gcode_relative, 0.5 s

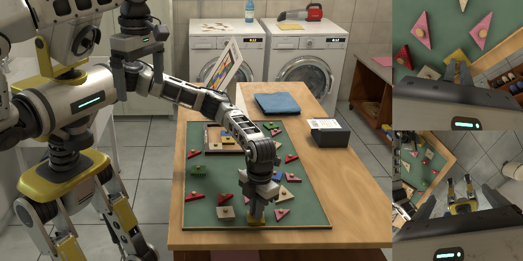R 340 -33 438, 0 0 -100, 0 -100 0, 110. L 551 169 34, 0 1 -100, 93 -36 0, 12. Base. Camera 876 -600 743, -50 72 -48, 83 56 -1

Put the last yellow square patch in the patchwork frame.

T2 G91 G1 X-8.0 Y10.1 Z31.3 A0.0 B0.0 C0.0 S0.4
